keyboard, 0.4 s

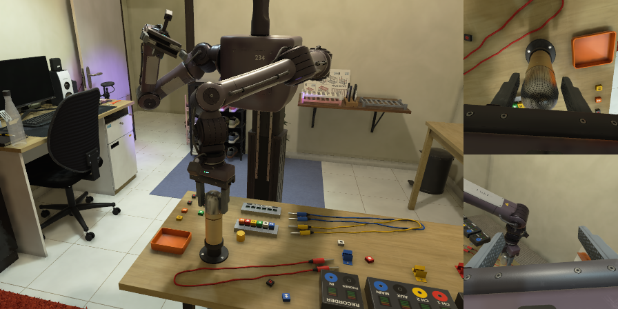R -192 65 978, 30 9 -95, -85 -43 -31, 110. L -44 444 728, 1 100 1, -87 0 49, 62. Base. Camera 607, 1 38 93, 100 -1 0

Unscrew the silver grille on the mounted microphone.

R> w1 L> d1 r2 s3 e3
